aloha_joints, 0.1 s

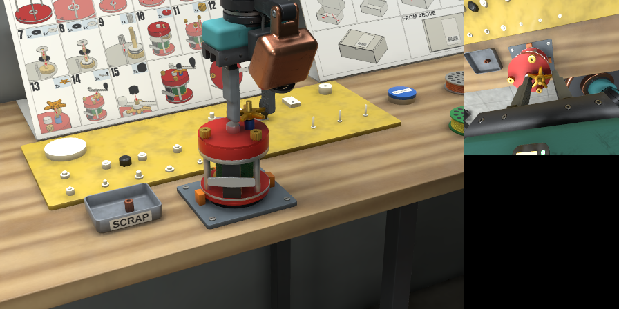R joints -28 0 105 0 75 -137, 576 276 131, 0 0 -100, -26 -96 0, 41. Base. Camera -62 898 515, 66 -60 -45, -69 -73 -3
[-0.492, -0.007, 1.839, 0.001, 1.311, -2.383, 0.38, 0.000, 0.000, 0.000]

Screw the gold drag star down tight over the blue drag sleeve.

[-0.492, -0.009, 1.842, 0.004, 1.310, -1.728, 0.33, 0.000, 0.000, 0.000]
